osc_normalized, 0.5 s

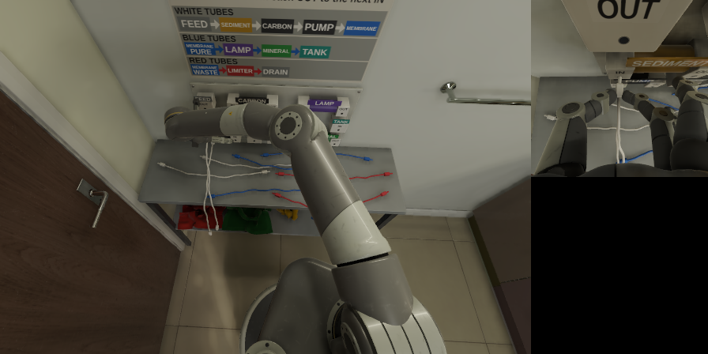R 547 654 974, 57 16 -81, 27 -96 0, 7, tips 0 -17 175, 30 95 176, 0 14 177, -30 95 176. Base. Head 22 60. Camera 2 182 1780, 47 19 -86, 37 -93 0

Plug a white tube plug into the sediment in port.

[0.010, 0.002, 0.025, -0.002, 0.004, 0.001, 1.00, 0.000, 0.000, 0.000, 0.000, 0.000, 0.000, 0.000, 0.000, 0.000, 0.000, 0.000, 0.000, 0.000, 0.000, 0.000, 0.000, 0.000]
